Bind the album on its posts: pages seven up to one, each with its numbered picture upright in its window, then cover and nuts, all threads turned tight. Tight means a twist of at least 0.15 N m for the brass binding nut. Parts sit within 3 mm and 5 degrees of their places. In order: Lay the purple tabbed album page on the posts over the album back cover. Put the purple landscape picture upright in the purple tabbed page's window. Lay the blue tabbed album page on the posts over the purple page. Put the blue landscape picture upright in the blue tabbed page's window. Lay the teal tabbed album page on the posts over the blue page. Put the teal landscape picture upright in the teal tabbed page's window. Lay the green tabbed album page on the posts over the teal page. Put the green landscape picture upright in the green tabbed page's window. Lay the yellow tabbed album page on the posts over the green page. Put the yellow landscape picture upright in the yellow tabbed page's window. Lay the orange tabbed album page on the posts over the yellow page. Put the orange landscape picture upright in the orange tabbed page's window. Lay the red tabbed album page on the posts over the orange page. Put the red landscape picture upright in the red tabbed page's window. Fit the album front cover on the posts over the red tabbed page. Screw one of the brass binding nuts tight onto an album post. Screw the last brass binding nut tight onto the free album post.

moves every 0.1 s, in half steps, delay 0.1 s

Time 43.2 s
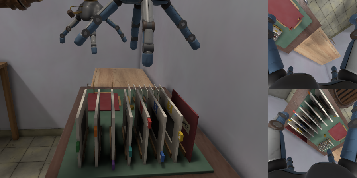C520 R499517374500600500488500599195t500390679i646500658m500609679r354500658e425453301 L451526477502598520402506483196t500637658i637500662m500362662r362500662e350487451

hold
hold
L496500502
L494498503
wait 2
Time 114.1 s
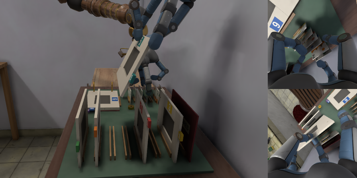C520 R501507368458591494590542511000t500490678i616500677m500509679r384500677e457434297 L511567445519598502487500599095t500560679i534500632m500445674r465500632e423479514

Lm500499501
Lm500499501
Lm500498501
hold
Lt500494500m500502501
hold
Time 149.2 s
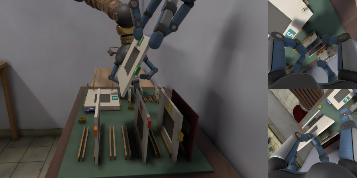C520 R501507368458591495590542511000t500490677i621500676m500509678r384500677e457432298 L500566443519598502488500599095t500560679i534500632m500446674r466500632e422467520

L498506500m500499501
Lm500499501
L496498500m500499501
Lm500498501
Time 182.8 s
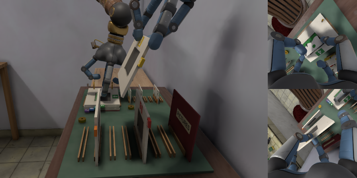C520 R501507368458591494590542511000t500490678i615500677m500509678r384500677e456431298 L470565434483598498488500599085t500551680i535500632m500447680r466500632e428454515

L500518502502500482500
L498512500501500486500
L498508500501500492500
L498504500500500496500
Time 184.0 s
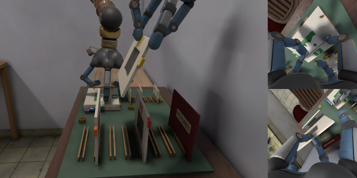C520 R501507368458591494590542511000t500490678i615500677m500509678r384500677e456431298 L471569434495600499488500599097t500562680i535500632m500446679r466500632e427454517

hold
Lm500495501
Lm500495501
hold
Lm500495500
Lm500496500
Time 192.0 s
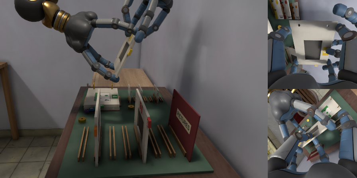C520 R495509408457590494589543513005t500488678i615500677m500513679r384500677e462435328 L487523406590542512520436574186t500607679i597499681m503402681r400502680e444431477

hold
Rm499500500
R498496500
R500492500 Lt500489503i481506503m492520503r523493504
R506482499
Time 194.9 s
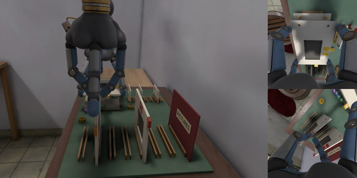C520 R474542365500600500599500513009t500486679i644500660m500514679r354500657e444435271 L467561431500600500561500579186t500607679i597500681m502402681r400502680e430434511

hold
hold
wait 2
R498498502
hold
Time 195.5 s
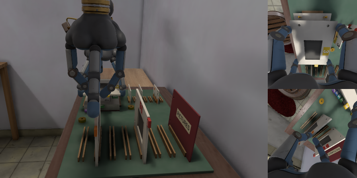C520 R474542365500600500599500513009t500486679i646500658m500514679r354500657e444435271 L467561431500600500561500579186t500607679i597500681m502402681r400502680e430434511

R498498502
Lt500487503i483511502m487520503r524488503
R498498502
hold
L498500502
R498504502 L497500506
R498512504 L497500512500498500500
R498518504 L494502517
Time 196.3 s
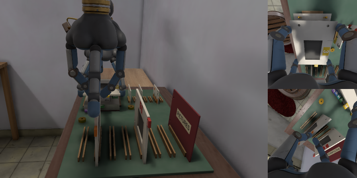C520 R474542365500600500599500513009t500486679i646500658m500514679r354500657e445436272 L467561431500600500561500579186t500607679i597500681m502401681r400502680e430434512

R498522504500502500500 L494504521500498502500
R496520502 L494506517
R496516500 L497508512
R498510500 L497510506
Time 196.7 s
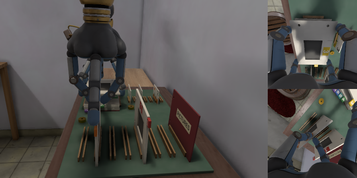C520 R474547366500600500599500512009t500486679i646500658m500514679r354500657e445440272 L466563435499600500560501580186t500607679i597500681m502401681r400502680e428436514

R498504500 L498514502i484512502m486521503
L498516502
L496514502
L496510500
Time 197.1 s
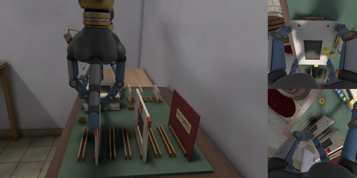C520 R474548365500600500599500512009t500486679i646500658m500514679r354500657e445440272 L466566436499600500560500580186t500607679i597500681m502401681r400502680e429438514

L498506500
hold
hold
Lr524487503
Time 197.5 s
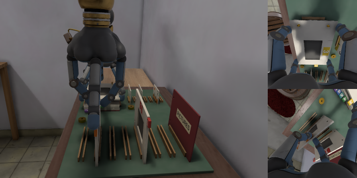C520 R474548365500600500599500512009t500486679i646500658m500514679r354500657e445440272 L466567436499600500560500580186t500607679i597500681m502401681r400501680e429439514

hold
Rt500503500m500498500
Rt500505500m500496500 L498504500
Rt500505500m500495500 L498508500
Rt500505500m500495500 L496512502
Rt500507495i498500502m500489493r503500502 L496514502
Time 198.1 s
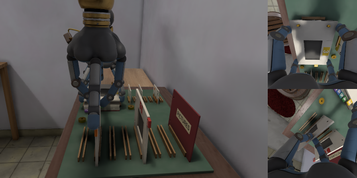C520 R474548365500600500599500512003t500490680i646500658m500512680r354500657e445440272 L466569436499600500560500580186t500607679i597500681m502401681r400501680e429440514

Rt500515489i492500506m500478484r506500505 L498510500e505508492
Rt500521484m500469476r508500506 L498504500
Ri492500506m500471478r508500506 L498500500
Ri492500506r508500506
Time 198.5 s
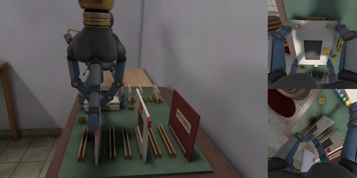C520 R474548365500600500599500512000t500491678i638500664m500510678r362500664e445440272 L466571436499600500560500580186t500607679i597500681m502401681r400501680e429441513

Ri492500505r508500505
Rt500520487i492500505r508500505
Ri492500505r508500505
Ri492500505r508500505
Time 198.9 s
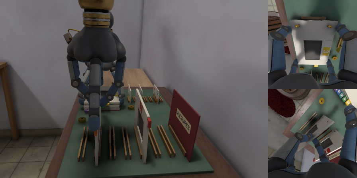C520 R474548365500600500599500512000t500491678i628500670m500510678r371500670e445440272 L466571436499600500560501580186t500607679i597500681m502401681r400501680e429441513

Ri492500504r508500505 L498500502
Ri491500504r508500504 L498502502
Ri493500504r508500504
hold
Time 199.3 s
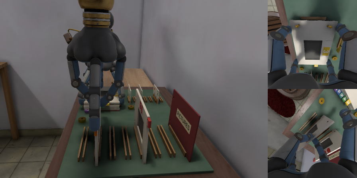C520 R474548365500600500599500512000t500491678i618500676m500510678r381500675e445440272 L466571436499600500560501580186t500607679i597500681m502401681r400501680e429441513

hold
R498490500 Lt500493502i492504501m496510502r512496502
R498478500e502486504 L498502500t500501500i500500501m500500501r500500501
R498458502e500472502 L498498500i501500500m500499500r499500500
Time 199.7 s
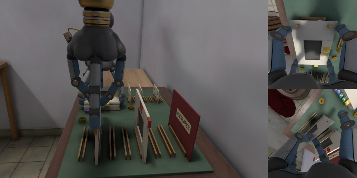C520 R474546365500600500599500512000t500491678i616500677m500510678r384500677e445439272 L466571436499600500560501580188t500607679i598499681m503400681r399502680e429441513

R498436502e496462500 L498490502t500502500i501501500m499499500r498499500
R496414502e492456497 L498470502t500502500i501501500m499498500r498499500
R496400500e488448495 L500448500500498498500t500502500i502501500m499497500r497499500
R498394500e488444499 L510434503500488496500t500507497i512501497m498489497r490498497
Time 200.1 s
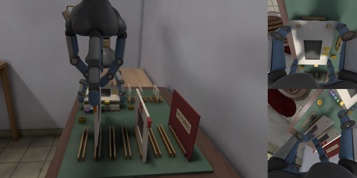C520 R474529365500600500599500512000t500491678i616500677m500510678r384500677e443428270 L467565436500600500559500581194t500610679i601499681m503397680r396502680e429437514

R504398500500500504500e491450505 L523436506498478496500t500509495i516501494m498486494r487499494
R524416502499500512500e506470521 L541452510497466492500t500507496m498488495r489499495
R548438507498500522500e524492539 L555468514497456488500t500503498i508500496
R567464509497500530500 L555480514497456490500t500500499
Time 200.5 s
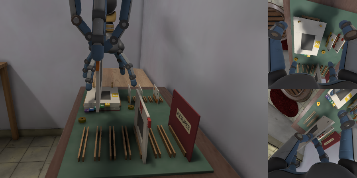C520 R479510366492600499599508512000t500491678i616500677m499510678r384500677e443420273 L475554438506600499537498593196t500619674i616500675m501384675r383500675e426430516

R578486508495498534500 L549484513497460490500t500499500m499499499
R576494508495498534500 L545484513497462490500
R568496507495500532500e551538590 L545480513497460488500e500494496
R560496506495500528500e545534593 L545480511497460488500e505494492
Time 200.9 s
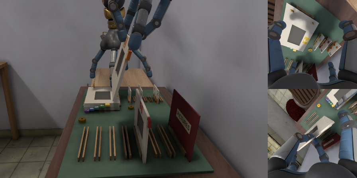C520 R496508368466594496593534512000t500491678i616500677m499510678r384500677e453427290 L487551441514599500507499600196t500618674i617500674m500383675r383500675e426429516

R540496504498500518500e531526570 L537482508497468490500e507500489
R518498502497500508500 L527488507499476492500
L514492503500486496500
L502496500500496498500
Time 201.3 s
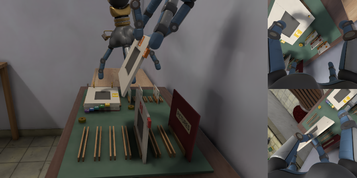C520 R501507369457590495590543511000t500491678i616500677m499510678r384500677e457430299 L494548443519598503487500599196t500618674i617500674m500383674r383500675e427428515

hold
hold
hold
Lt500483508i491499505m500509505r509499505
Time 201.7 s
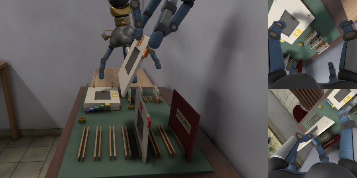C520 R501507368458591494590542511000t500491678i616500677m499510678r384500677e457430299 L494548443519598503487500599196t500618674i617500674m500383674r383500675e427428515

Lt500444517i471498513m500529513r530498513
Lt500407511i432496515m500568515r569497515
Lt500388486i425496509m499575510r574497510
Lt500412472i449497503m499551504r555498502
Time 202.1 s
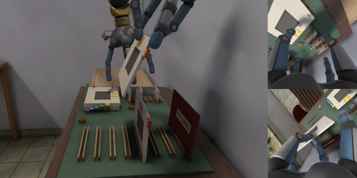C520 R501507368458591494590542511000t500491678i616500677m499510678r384500677e457430299 L494549443519598503487500599065t500524688i560496691m500439691r440497691e427428515

Lt500447471i475498499m500524499r526499499
Lt500479484i493499500m500507499
Lt500496497i494501497m500505497r505501497
Lt500506505i491503484m500509484r508502484
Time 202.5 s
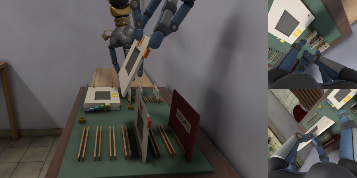C520 R501507368458591494590542511000t500491678i616500677m499510678r384500677e457430299 L494548443519598503487500599000t500473661i536495690m499463690r467497690e427428515

Lt500521515i493504462m501508462r507503462
Lt500525516i503504451m501498450r495503453
Lt500523514i506503462m501501457r489502464
Lt500512507i509501483m500497475
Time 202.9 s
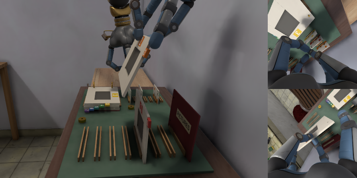C520 R501507368458591494590542511000t500491678i616500677m499510678r384500677e457430299 L494548443519598503487500599007t500496677i528500640m500470641r471500641e427428515

Lt500504502i505500493m500495493
Li504500496m500496497r497500496
Lt500509503m500505502r498500495
Lt500510504m500505502
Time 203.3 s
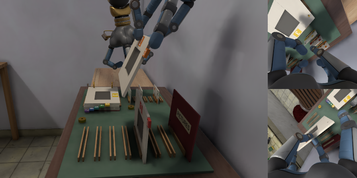C520 R501507368458591494590542511000t500491678i616500677m499510678r384500677e457430299 L494548443519598503487500599016t500502680i534500632m500467633r466500634e427428515

Lt500510504m500505502
Lt500510503m500501503
Lt500510503m500500504
Lt500510503
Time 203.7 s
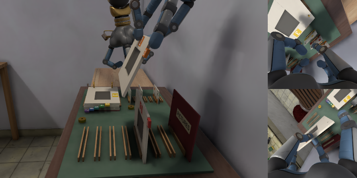C520 R501507368458591494590542511000t500491678i616500677m499510678r384500677e457430299 L494548443519598503487500599026t500516684i534500632m500471638r465500632e427428515

Lt500510502m500499504
Lt500510502m500499504
Lt500510502m500499504
Lt500510501m500499504
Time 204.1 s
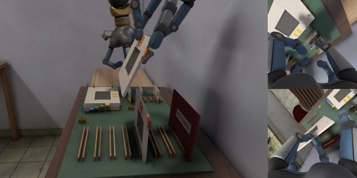C520 R501507368458591494590542511000t500491678i616500677m499510678r384500677e457430299 L494548443519598503487500599040t500529687i534500632m500470643r465500632e427428515

Lt500511501m500499504
Lt500511501m500499504
Lt500510500m500499504
Lt500515500m500498505
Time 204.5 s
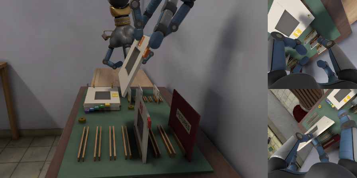C520 R501507368458591494590542511000t500491678i616500677m499510678r384500677e457430299 L494548443519598503487500599055t500542688i534500632m500468648r465500632e427428515

L498506500t500515499m500497505
L498518500t500515499m500497505
L496530500t500515498m500497505
L496536500t500514497m500497505
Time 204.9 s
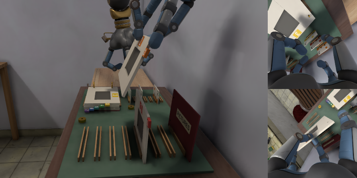C520 R501507368458591494590542511000t500491678i616500677m499510678r384500677e457430299 L494552443519598503487500599077t500561687i534500632m500465654r465500632e427432515

L498536500t500514497m500497505
L498530500t500506497m500497505e509526491
L498518500t500500498m500497505e507512491
L496508500t500495498m500496505e505510494
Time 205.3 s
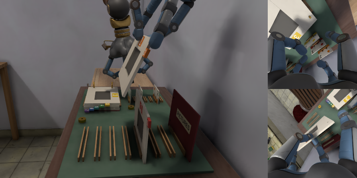C520 R501507368458591494590542511000t500491678i616500677m499510678r384500677e457430299 L494559443519598503487500599092t500572683i534500632m500460661r465500632e428436514

Lt500494498m500496504
L498498500t500494498m500496504
Lt500492497m500496504
Lm500496504
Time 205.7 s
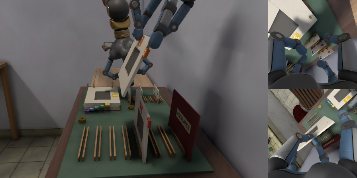C520 R501507368458591494590542511000t500491678i616500677m499510678r384500677e457430298 L494560443519598503487500599089t500564681i534500632m500456666r465500632e429436514

Lt500496498m500496504
Lm500496504
Lm500499501
Lm500498501
L498500500m500498501
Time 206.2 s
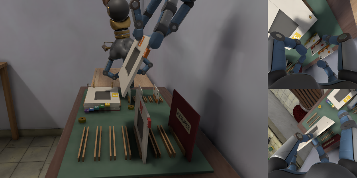C520 R501507368458591494590542511000t500491678i616500677m499510678r384500677e457430299 L494560443519598503487500599089t500559679i534500632m500451671r465500632e429436514

Rt500520486m502471479 L498502500m500498501
L498504500500500502500m500499501
L498506500m500499501
L498506500500500502500m500499501
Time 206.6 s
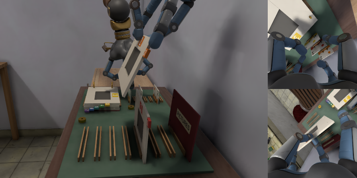C520 R501507368458591494590542511000t500491678i616500677m500510678r384500677e457430299 L494561443518598502487500599091t500559679i534500632m500449672r465500632e429437514

L498504500m500499501
L500504500500500502500m500499501
L500506500m500499501
L498510500m500499501
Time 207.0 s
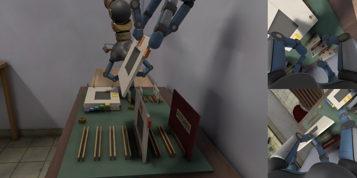C520 R501507368458591494590542511000t500491678i616500677m500510678r384500677e457430299 L494562443517599502487500599093t500559679i534500632m500447673r465500632e429439513

L496516498m500499501
L498518498m500498501
L498516500
L498510502m500498501
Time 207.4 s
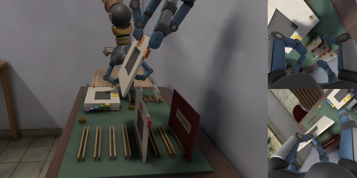C520 R501507368458591494590542511000t500491678i616500677m500510678r384500677e457430299 L494566443517599502487500599095t500559679i534500632m500446674r465500632e430442513

L498504500
hold
Lm500499501
Lm500499501
Lt500494500m500502501
hold
